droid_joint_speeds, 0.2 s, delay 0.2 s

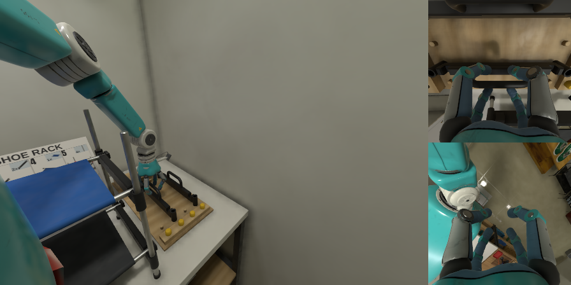R joints 146 66 -20 114 21 113 143, -81 -306 771, -1 -19 -98, -100 0 1, 40, tips 0 -27 123, 27 0 123, 0 27 123, -27 0 123. L joints 55 68 -119 63 -51 31 -60, 357 600 79, 0 0 -100, 71 -71 0, 42, tips 0 28 123, 28 0 123, 0 -27 123, -28 0 123. Torso joints 666. Base. Head 43 23. Camera 143 63 497, 67 63 -39, 68 -73 0

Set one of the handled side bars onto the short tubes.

[0.00, -0.01, 0.00, 0.00, -0.01, 0.00, 0.00, 0.68, 0.000, 0.000, 0.000, 0.000, 0.000, 0.000, 0.000, 0.000, 0.000, 0.000, 0.000, 0.000, -0.14, -0.13, 0.11, -0.24, 0.08, 0.04, -0.13, 0.67, 0.000, 0.000, 0.000, 0.000, 0.000, 0.000, 0.000, 0.000, 0.000, 0.000, 0.000, 0.000, 0.000, 0.000, 0.000, 0.00, 0.00, 0.00]
